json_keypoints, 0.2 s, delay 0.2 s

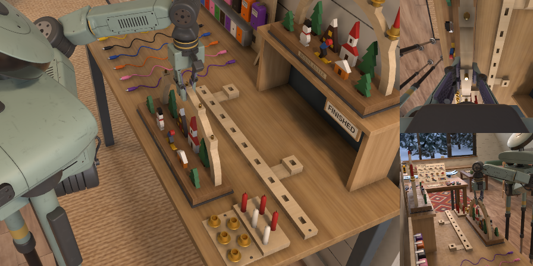R 622 15 220, 0 0 -100, 93 -37 0, 20. Base. Camera -88 -684 1004, 53 49 -69, 68 -73 1
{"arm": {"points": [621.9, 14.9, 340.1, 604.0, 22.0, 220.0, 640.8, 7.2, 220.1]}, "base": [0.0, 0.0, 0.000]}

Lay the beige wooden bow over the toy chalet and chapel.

{"arm": {"points": [621.2, 14.2, 340.1, 596.1, 24.3, 219.9, 647.2, 3.6, 220.2]}, "base": [-0.1, 0.0, 0.000]}
